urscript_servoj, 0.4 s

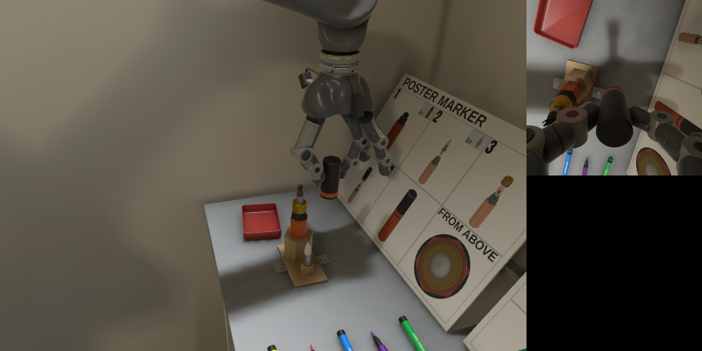R joints -10 55 -10 55 -16 84 -28, 776 72 162, -1 0 -100, 100 9 -1, 24, tips 0 -25 174, 30 95 176, 0 23 176, -30 95 176. Torso joints 722. Camera 453 -491 519, 29 82 -50, 94 -34 -2
servoj([-0.1825, 0.9664, -0.1737, 0.9612, -0.2749, 1.4651, -0.4802])
rq_move(214)
set_thumb([0.000, -0.025, 0.174])
set_index([0.030, 0.095, 0.176])
set_middle([0.000, 0.023, 0.176])
set_ring([-0.030, 0.095, 0.176])
set_torso([0.722])

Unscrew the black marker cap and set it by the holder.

servoj([-0.2485, 1.0726, -0.3294, 0.9208, -0.0887, 1.4016, 0.3221])
rq_move(238)
set_thumb([0.000, 0.002, 0.161])
set_middle([0.000, -0.019, 0.155])
